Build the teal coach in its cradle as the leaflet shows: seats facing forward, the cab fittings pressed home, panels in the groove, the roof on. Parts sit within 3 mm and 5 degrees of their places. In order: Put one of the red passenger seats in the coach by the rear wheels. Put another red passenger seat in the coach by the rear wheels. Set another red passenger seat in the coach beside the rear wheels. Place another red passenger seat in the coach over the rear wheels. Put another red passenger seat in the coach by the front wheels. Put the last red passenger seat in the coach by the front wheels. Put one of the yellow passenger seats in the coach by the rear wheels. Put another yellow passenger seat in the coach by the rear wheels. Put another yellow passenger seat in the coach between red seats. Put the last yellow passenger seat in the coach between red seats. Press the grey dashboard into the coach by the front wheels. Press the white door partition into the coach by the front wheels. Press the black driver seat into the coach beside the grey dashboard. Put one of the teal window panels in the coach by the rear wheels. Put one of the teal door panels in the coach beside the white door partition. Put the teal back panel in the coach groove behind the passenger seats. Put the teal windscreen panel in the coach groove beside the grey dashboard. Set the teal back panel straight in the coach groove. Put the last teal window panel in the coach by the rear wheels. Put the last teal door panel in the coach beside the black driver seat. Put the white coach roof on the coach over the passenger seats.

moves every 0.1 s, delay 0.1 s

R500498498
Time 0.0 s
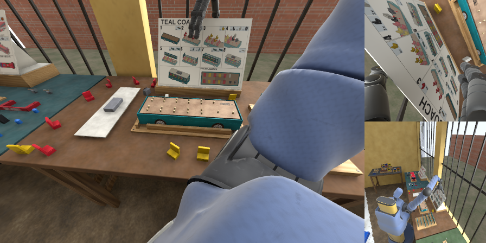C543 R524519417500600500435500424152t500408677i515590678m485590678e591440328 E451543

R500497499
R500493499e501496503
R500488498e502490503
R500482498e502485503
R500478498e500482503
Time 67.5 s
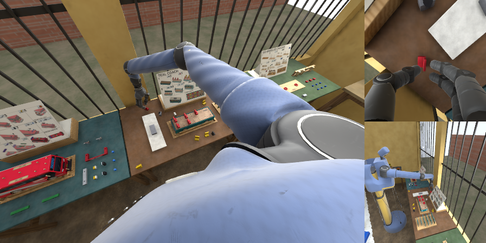C557 R412710430498600495459494409019t500479676i515520678m485520678e503578389 E473557

R500516498501501500500t500504501m500496501
R500518498t500505500i500494500m500495500
R500514499500501500500t500506500i500494500m500494500
R501508498t500506500i500494500m500494500
Rt500505500i500494500m500494500
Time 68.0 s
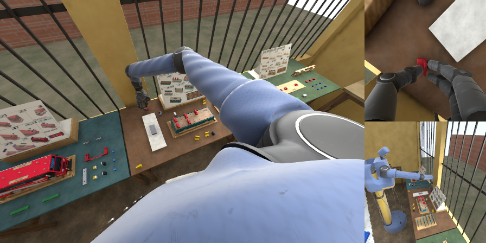C557 R412718430498600495458494409007t500484677i515514678m485515678e501583388 E473557

Rt500502499i500498499m500498499
R500497498t500507496i500495497m500495497
R505487497500502500500t500511495i500492496m500492496e506493503
R513477494500504500500t500512494i500491496m500491496e519486510
R529473490500506500500
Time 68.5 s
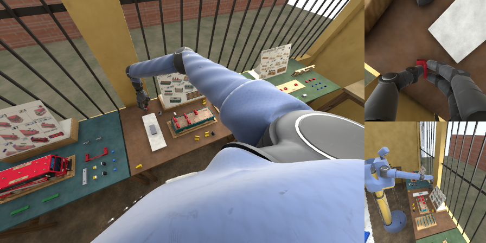C557 R413716429498600495457495410002t500487676i515511678m485513678e503582389 E473557

R544475485500508500500t500511495i500490496
R553477483500510500500
R553479481499510500500
R552480482498509500500
R553481482498509500500e558490504
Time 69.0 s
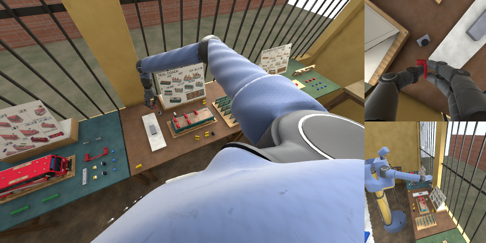C557 R436703422497600497444495418002t500487676i515511678m485512678e534574397 E473557

R553482482499509500500
R552482481499509500500
R554483481499510499500
R554482482499510499500
R554483482499509499500e555490490
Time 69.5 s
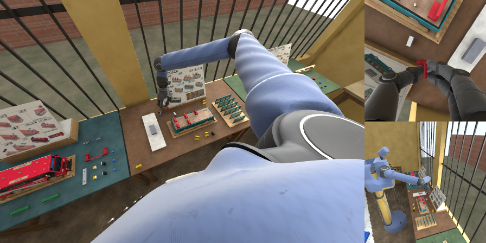C557 R465694412495600497430495429002t500487676i515511678m485512678e568569397 E473557

R554484481498509500500
R554486482498509500500
R555489482499509499500
R555493482499509499500
R555496481499509500500e553496475
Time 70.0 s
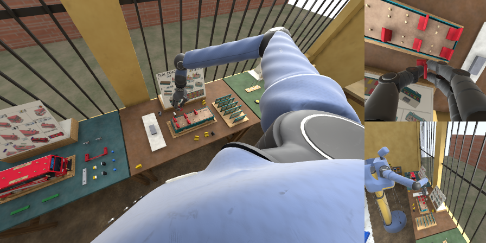C557 R495686403495600498418494443002t500487676i515511678m485512678e599565388 E473557

R555498481499509500500e554494472
R555501481499510500500e550497470
R548510484500509499500e542500473
R537518487500507499500
R520523492499504500500
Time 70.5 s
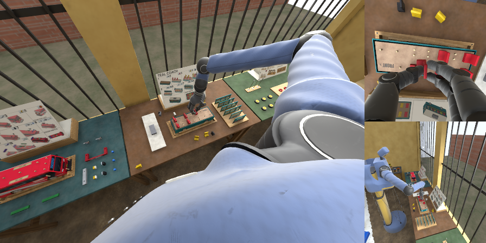C557 R522686394494600498410494457002t500487676i515511678m485512678e627563373 E473557

R507523496
R501514498
R500503499
hold
hold
